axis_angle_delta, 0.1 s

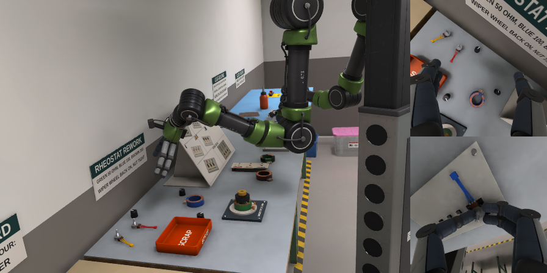R 534 -236 21, -3 7 -100, 14 -99 -7, 10, tips 0 -14 128, 12 14 131, -12 14 131. L 355 577 180, 31 40 -87, 89 -44 11, 126, tips 0 75 145, 12 -74 147, -12 -74 147. Base. Camera -637 1133 572, 77 -58 -28, -62 -78 -9

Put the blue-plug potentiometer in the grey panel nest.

right position: 0.0 0.0 0.0; gripper: 0.0; thumb: 0.0 0.4 -0.1; index: 0.0 -0.4 -0.2; middle: 0.0 -0.3 0.0
left position: 0.1 0.9 -0.7; rotation: 0.35 0.39 -0.85 5.6; gripper: 12.1; thumb: 0.0 -0.8 0.0; index: 0.0 0.8 0.0; middle: 0.0 0.8 0.0
base: 0.0 0.0 0.0
